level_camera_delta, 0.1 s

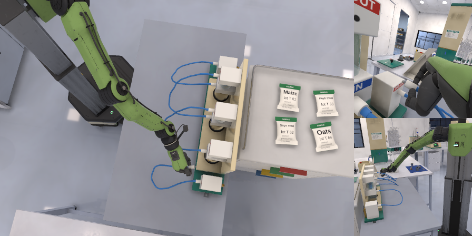R 49 1356 81, 45 83 -33, 8 -41 -91, 2, tips 20 35 105, 18 58 108, 7 46 62, -10 44 55. Base. Camera 1533, -1 97 22, 100 1 0

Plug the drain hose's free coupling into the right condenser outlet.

R503496502499502497498t502522487i505478484m500500500 B500500500
